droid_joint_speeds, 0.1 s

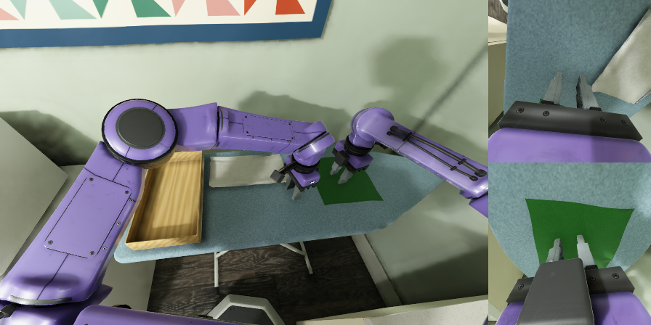R joints 96 55 87 96 -50 -111 -39, 533 -269 922, 0 -1 -100, 90 44 -1, 30. L joints 117 -8 64 76 101 84 163, 457 -114 920, 0 0 -100, 90 44 0, 30. Torso joints 689. Base. Camera 128 9 1403, 66 7 -74, 10 -99 0

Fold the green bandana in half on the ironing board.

[0.01, 0.00, 0.00, 0.00, 0.01, -0.01, 0.00, 0.68, 0.00, 0.02, 0.00, 0.01, 0.00, -0.01, -0.01, 0.68, 0.000, 0.072, -0.002, -0.50]
